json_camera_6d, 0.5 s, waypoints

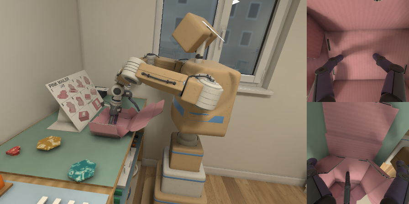R -201 61 1085, -8 99 8, 100 7 7, 126, tips 0 -100 127, 0 99 131. L -244 144 931, -22 90 37, 11 -35 93, 75, tips 0 46 146, 0 -45 147. Base. Camera 530, 8 -92 -37
{"right": {"position": [-0.201, 0.061, 1.085], "rotation": [-0.060, -0.086, 0.994, 0.995, 0.071, 0.066], "gripper": 0.126, "thumb": [0.000, -0.100, 0.127], "index": [0.000, 0.099, 0.131]}, "left": {"position": [-0.244, 0.144, 0.931], "rotation": [-0.968, -0.251, 0.025, 0.115, -0.352, 0.929], "gripper": 0.075, "thumb": [0.000, 0.046, 0.146], "index": [0.000, -0.045, 0.147]}, "base": [0.000, 0.000, 0.000]}

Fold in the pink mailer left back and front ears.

{"right": {"position": [-0.194, 0.089, 1.082], "rotation": [0.107, 0.234, 0.966, 0.978, 0.153, -0.145], "gripper": 0.126, "thumb": [0.000, -0.102, 0.126], "index": [0.000, 0.102, 0.128]}, "left": {"position": [-0.244, 0.154, 0.935], "rotation": [-0.967, -0.253, 0.026, 0.119, -0.361, 0.925], "gripper": 0.074, "thumb": [0.000, 0.047, 0.146], "index": [0.000, -0.042, 0.148]}, "base": [0.000, 0.000, 0.000]}
